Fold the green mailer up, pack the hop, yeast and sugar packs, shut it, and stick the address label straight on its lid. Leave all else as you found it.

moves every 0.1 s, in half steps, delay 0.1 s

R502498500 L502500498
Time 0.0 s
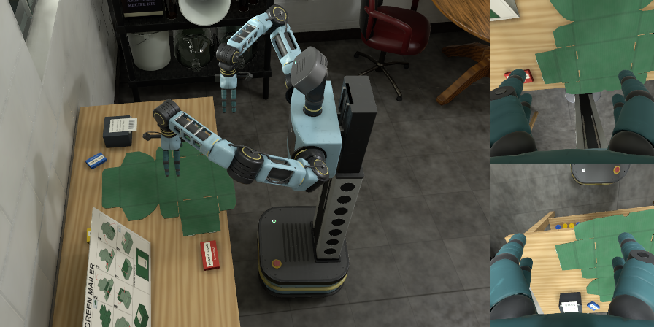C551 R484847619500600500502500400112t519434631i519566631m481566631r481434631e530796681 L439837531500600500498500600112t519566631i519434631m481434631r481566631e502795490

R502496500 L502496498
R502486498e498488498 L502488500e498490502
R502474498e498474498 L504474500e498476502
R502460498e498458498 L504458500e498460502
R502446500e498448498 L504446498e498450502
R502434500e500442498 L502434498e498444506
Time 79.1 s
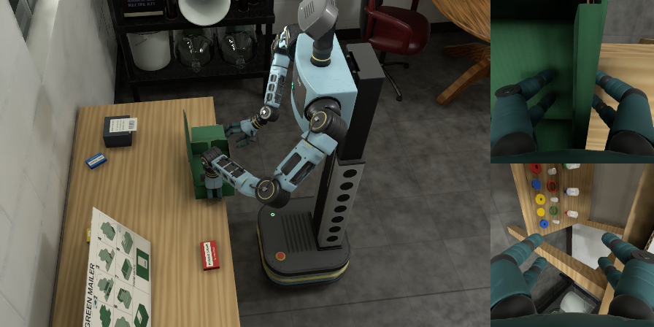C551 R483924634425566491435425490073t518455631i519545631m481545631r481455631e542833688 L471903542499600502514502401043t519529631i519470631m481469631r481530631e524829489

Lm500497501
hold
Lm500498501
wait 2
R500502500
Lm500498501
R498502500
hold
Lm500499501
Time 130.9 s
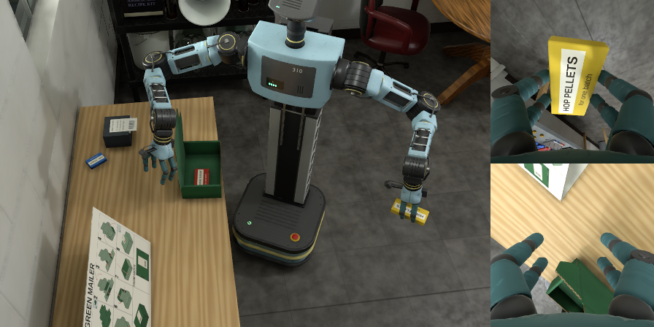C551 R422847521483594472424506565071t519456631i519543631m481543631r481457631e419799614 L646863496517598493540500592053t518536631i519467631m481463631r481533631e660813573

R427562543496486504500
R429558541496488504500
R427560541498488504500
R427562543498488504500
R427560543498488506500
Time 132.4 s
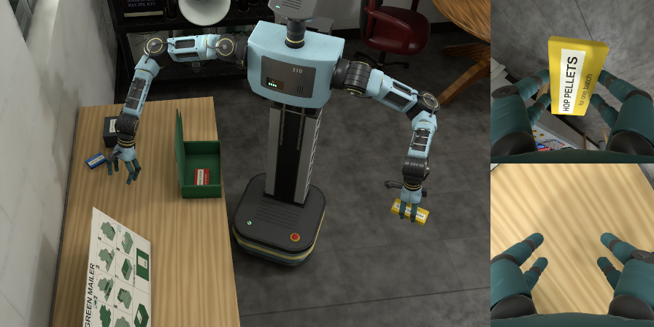C551 R381880546479591465412499548071t519456631i519543631m481543631r481457631e419798630 L646863497517598493540500592053t518536631i519467631m481463631r481533631e660813573

R443530547500500508500
R443528551500504508500
R441526553500506508500
R441522557498508508500
R441518559498510508500
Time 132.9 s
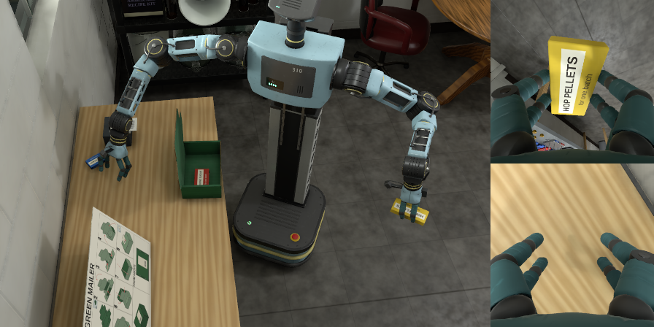C551 R369887556474590466413494549071t519456631i519543631m481543631r481457631e419799631 L646863497517598493540500592053t518536631i519467631m481463631r481533631e660813573

R441512561496512508500
R443508561496516506500
R445504563494518504500
R447500563492520504500
R449496563490520504500
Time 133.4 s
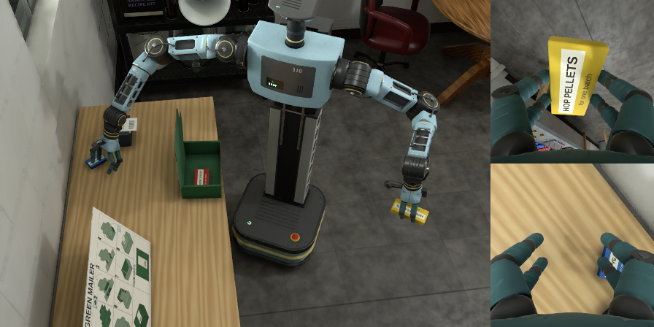C551 R358889568468588466419492558071t519456631i519543631m481543631r481457631e420798633 L646863497517598493540500592053t518536631i519467631m481463631r481533631e660813573

R449490565488522502500
R447486571484528500500
R445480577482532498500
R457482561486526498500
hold
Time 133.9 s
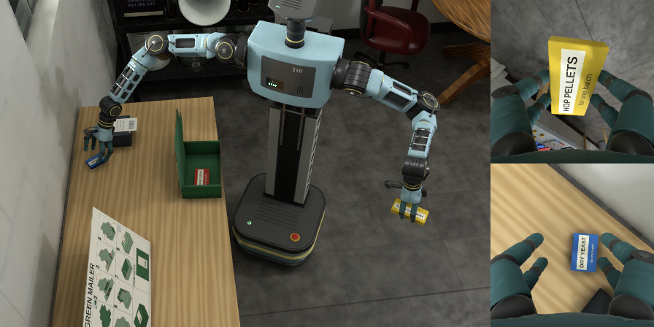C551 R347887582461585464430499572071t519456631i519543631m481543631r481457631e420795637 L646863497517598493540500592053t518536631i519467631m481463631r481533631e660813573

hold
hold
hold
hold
R496524498t500502500i500496500m500496500r500504500
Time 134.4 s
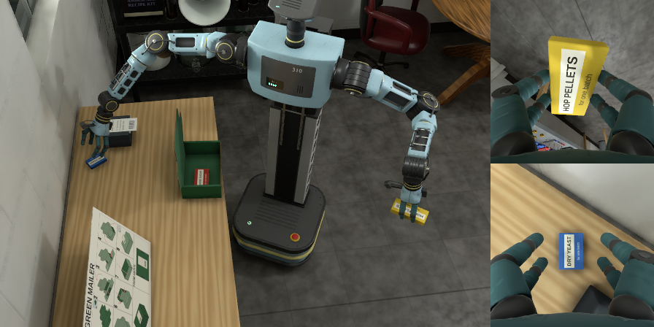C551 R345886585460584464434500575071t519456631i519543631m481543631r481457631e420795637 L646863496517598493540500592053t518536631i519467631m481463631r481533631e660813573

R490546494t500506500i500491500m500490500r500509500
R486560492t500501500i500498500m500498500r500502500
R486558492t500505500i500493500m500492500r500508500
R488556492t500501500i500501500m500501500r500499500
R492550492r500499500
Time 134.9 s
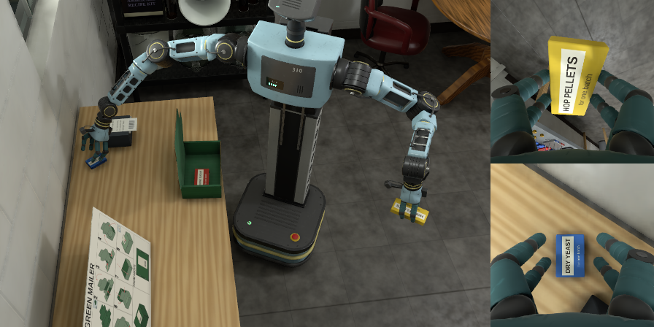C551 R342895583460584464433501575060t519461631i519537631m481537631r481463631e421807630 L645863496517598493540500592053t518536631i519467631m481463631r481533631e660813573

R496536494i500502500
R498520498500502502500
hold
Rt500506500i500494500m500494500r500506500
Rt500512500i500488500m500488500r500512500
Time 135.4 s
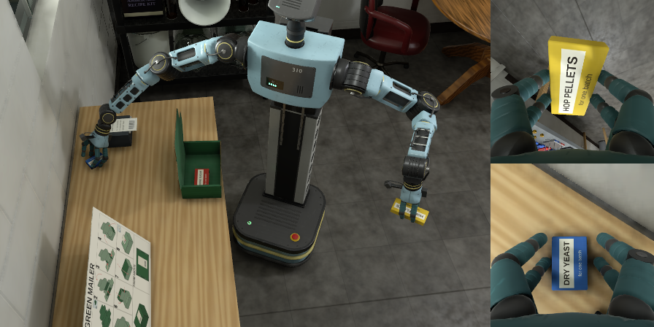C551 R341901582459584464434500575061t519461631i519538631m481538631r481461631e423812626 L646863496517598493540500592053t518536631i519467631m481463631r481533631e660813573

Rt500512500i500488500m500488500
Rt500512500i500488500m500488500r500512500
Rt500512500i500487500m500501500r500500499
Rt500502499i500497499m500495499r500506499
Rt500501498i500495497m500489497r500511497
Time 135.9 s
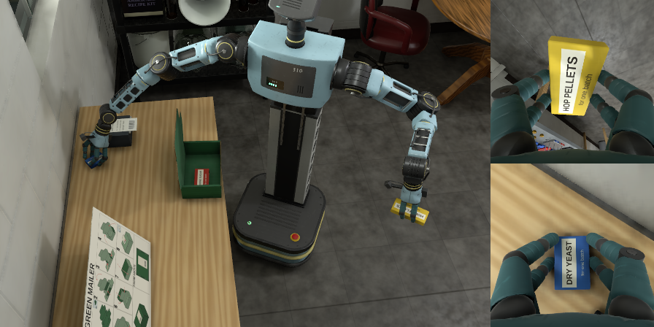C551 R341901582459584464434500575025t519480632i519521632m481531632r481468632e423812626 L646863497517598493540500592053t518536631i519467631m481463631r481533631e660813573

Rt500503497i500492496m500483496r500517496
Rr500517496
hold
hold
hold
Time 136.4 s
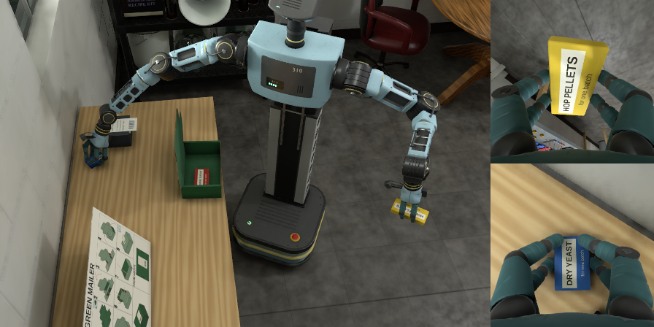C551 R341901582459584464434500575014t519483628i519513628m481530631r481469631e423812626 L646863496517598493540500592053t518536631i519467631m481463631r481533631e660813573

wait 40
R502480500
R504458502
R510438508500498500500
R520430512502496500500
R528438503508488500500
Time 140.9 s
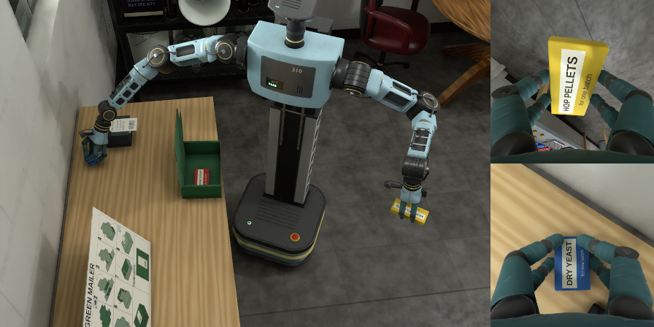C551 R342893583459584464433499575014t519483628i519513628m481530631r481469631e421804632 L645863497517598493540500592053t518536631i519467631m481463631r481533631e660813573

R534450487514478500500
R539466465522466498500
R543476447530456499500
R545480439532450499500
R545480439532448499500
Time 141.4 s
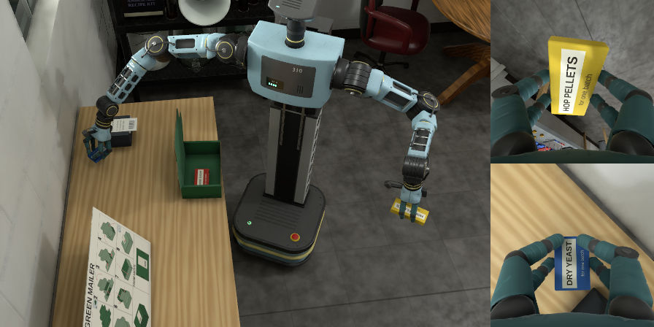C551 R350886576467589469418489557014t519483628i519513628m481530631r481469631e420797633 L646863496517598493540500592053t518536631i519467631m481463631r481533631e660813573

R551480439530448499500
R555478437528446499500
R561476435528442499500
R563474433526440498500
R561476437524442498500
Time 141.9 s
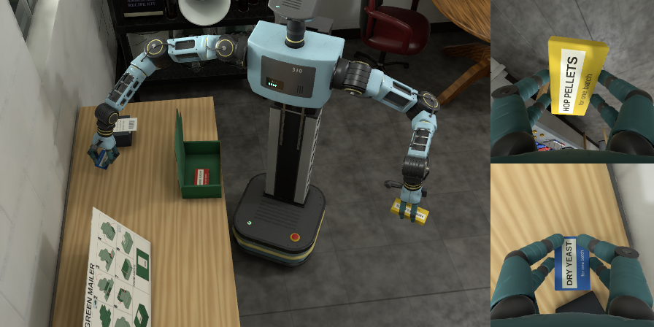C551 R361882563478595478403482519014t519483628i519513628m481530631r481469631e419800628 L646863497517598493540500592053t518536631i519467631m481463631r481533631e660813573

R559476441522446498500
R561476443522446498500
R563472441520444498500
R567472439520440498500
R569470439518440496500
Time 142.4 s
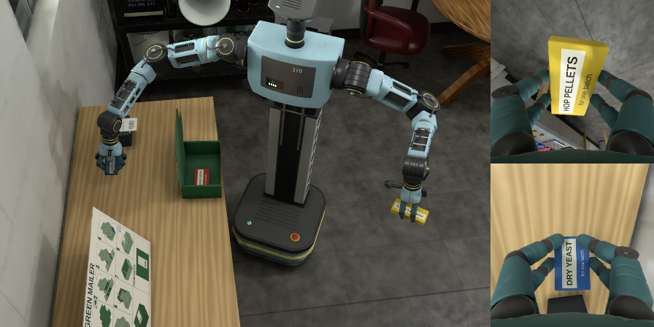C551 R373878551487598486404484477014t519483628i519513628m481530631r481469631e419802621 L646863497517598493540500592053t518536631i519467631m481463631r481533631e660813573

R565470443516444496500e503504454
R561470447514446496500
R563468447514444496500
R565466445514440496500
R567464443514438496500
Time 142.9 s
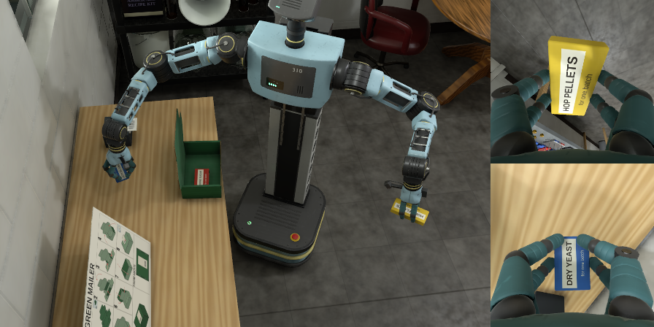C551 R386872539494600492421491440014t519483628i519513628m481530631r481469631e420803612 L646863497517598493540500592053t518536631i519467631m481463631r481533631e660813573

R567462443512438496500
R569458441512434494500
R567456441510434494500
R549466457508450496500
R528480475
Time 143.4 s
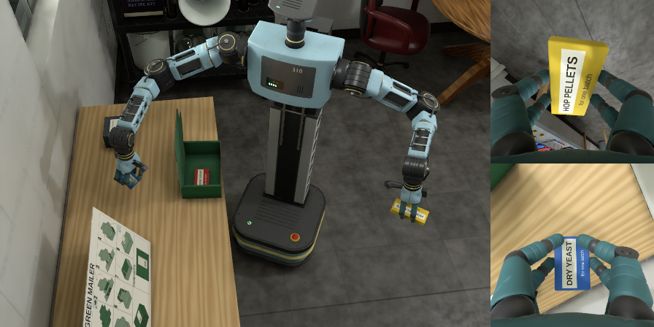C551 R399864527499600499453499411014t519483628i519513628m481530631r481469631e423803601 L646863496517598493540500592053t518536631i519467631m481463631r481533631e660813573

hold
hold
hold
hold
hold
B500500499
